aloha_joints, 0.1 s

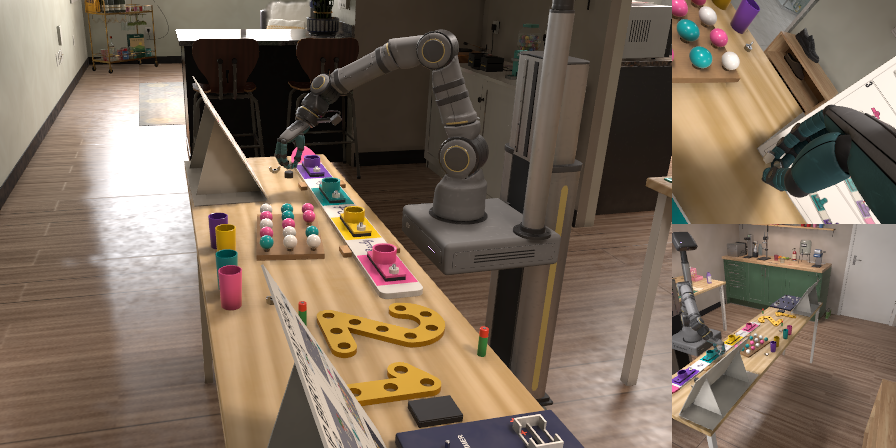R joints 44 12 7 107 42 44 -79, 459 -190 94, 2 0 -100, 97 26 2, 9, tips 13 28 104, 17 50 105, 3 50 105. Torso joints 429. Base. Camera 800 1471 589, -25 -90 -36, -96 26 2
[0.771, 0.207, 0.123, 1.867, 0.732, 0.772, -1.379, 0.11, 0.013, 0.028, 0.104, 0.017, 0.050, 0.105, 0.003, 0.050, 0.105, 0.429, 0.000, 0.000, 0.000]

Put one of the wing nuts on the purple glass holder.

[0.898, 0.237, 0.056, 1.824, 0.750, 0.923, -1.552, 0.00, 0.014, 0.039, 0.101, 0.017, 0.043, 0.103, 0.004, 0.046, 0.103, 0.429, 0.000, 0.000, 0.000]
